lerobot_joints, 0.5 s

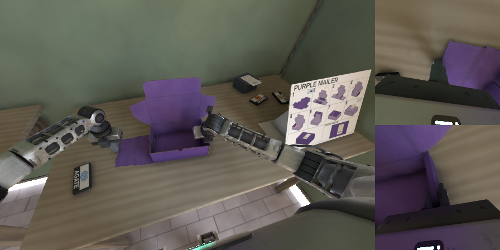R joints 26 35 -48 101 19 -75 53, 479 -193 804, 47 -5 -88, -10 -100 0, 9. L joints 55 29 -69 66 61 -80 28, 517 210 792, 0 1 -100, -10 -100 -1, 0. Torso joints 458. Base. Head -15 49. Camera 113 -20 1328, 64 -17 -75, -26 -97 0
{"right_j1.pos": 25.6, "right_j2.pos": 34.6, "right_j3.pos": -48.3, "right_j4.pos": 101.0, "right_j5.pos": 19.4, "right_j6.pos": -75.5, "right_j7.pos": 53.3, "right_grip.pos": 8, "left_j1.pos": 54.9, "left_j2.pos": 28.9, "left_j3.pos": -69.5, "left_j4.pos": 65.6, "left_j5.pos": 60.9, "left_j6.pos": -79.7, "left_j7.pos": 28.3, "left_grip.pos": 0, "t1.pos": 457.8, "forward.pos": 0.0, "left.pos": 0.0, "turn_left.pos": 0.0, "pan.pos": -15.0, "tilt.pos": 48.6}

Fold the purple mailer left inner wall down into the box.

{"right_j1.pos": 24.9, "right_j2.pos": 34.6, "right_j3.pos": -48.6, "right_j4.pos": 99.9, "right_j5.pos": 18.1, "right_j6.pos": -73.3, "right_j7.pos": 53.6, "right_grip.pos": 0, "left_j1.pos": 55.4, "left_j2.pos": 28.9, "left_j3.pos": -69.2, "left_j4.pos": 66.9, "left_j5.pos": 61.3, "left_j6.pos": -80.8, "left_j7.pos": 29.2, "left_grip.pos": 0, "t1.pos": 457.2, "forward.pos": 0.0, "left.pos": -0.1, "turn_left.pos": 0.0, "pan.pos": -15.0, "tilt.pos": 48.6}
